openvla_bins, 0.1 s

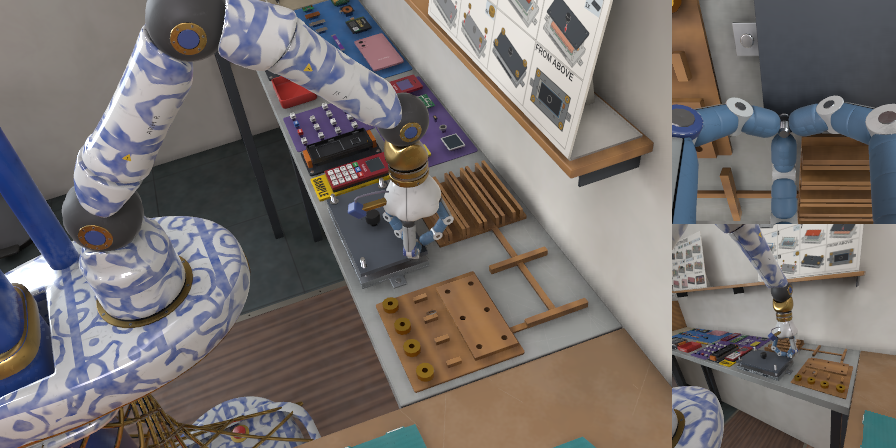R 135 35 1117, 17 73 67, 24 -69 69, 9, tips 0 -12 132, 12 6 133, -11 6 133. Base. Camera 1695, -17 -72 -68

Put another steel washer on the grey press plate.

128 130 129 128 128 128 0 128 128 128 128 128 128 128 128 128 128 128 128
